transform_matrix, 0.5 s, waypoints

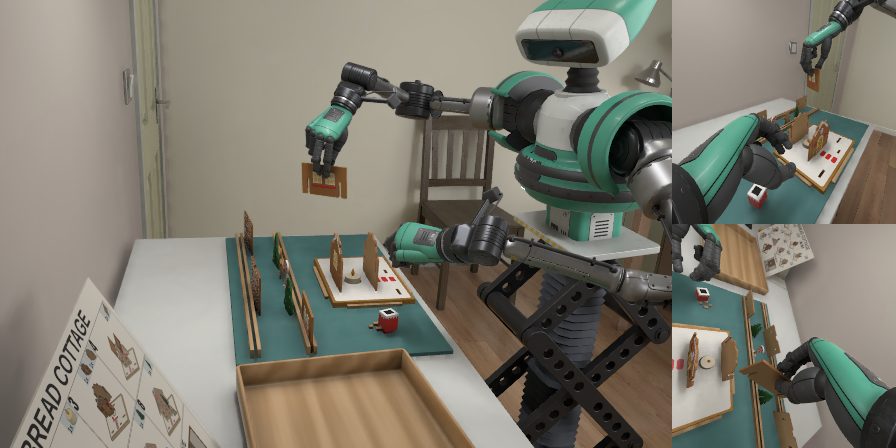R 541 -124 1071, 13 -12 -98, 64 77 -1, 0, tips 15 40 124, 24 54 126, 6 55 125, -10 43 56, -22 41 51. L 423 133 968, -10 -69 -72, -85 44 -30, 19, tips 15 -30 124, 23 -64 126, 7 -64 125, -10 -40 66, -22 -39 60. Base. Camera 788 1154 1387, -20 -93 -32, -98 20 5
right matrix: -0.757 0.641 0.127 0.541 0.630 0.767 -0.119 -0.124 -0.174 -0.010 -0.985 1.071; gripper: 0.000; thumb: 0.015 0.040 0.124; index: 0.024 0.054 0.126; middle: 0.006 0.055 0.125; ring: -0.010 0.043 0.056; little: -0.022 0.041 0.051
left matrix: -0.525 -0.846 -0.098 0.423 -0.578 0.439 -0.688 0.133 0.625 -0.304 -0.719 0.968; gripper: 0.019; thumb: 0.015 -0.030 0.124; index: 0.023 -0.064 0.126; middle: 0.007 -0.064 0.125; ring: -0.010 -0.040 0.066; little: -0.022 -0.039 0.060
base: 0.000 0.000 0.000

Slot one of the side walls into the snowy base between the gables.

right matrix: -0.951 0.246 0.187 0.501 0.238 0.969 -0.062 -0.035 -0.197 -0.014 -0.980 1.049; thumb: 0.016 0.052 0.121; index: 0.023 0.048 0.123; middle: 0.006 0.051 0.123; ring: -0.010 0.044 0.056; little: -0.021 0.041 0.051
left matrix: -0.525 -0.846 -0.098 0.423 -0.578 0.438 -0.688 0.133 0.625 -0.304 -0.719 0.967; index: 0.023 -0.063 0.125; middle: 0.006 -0.063 0.125; little: -0.021 -0.039 0.059
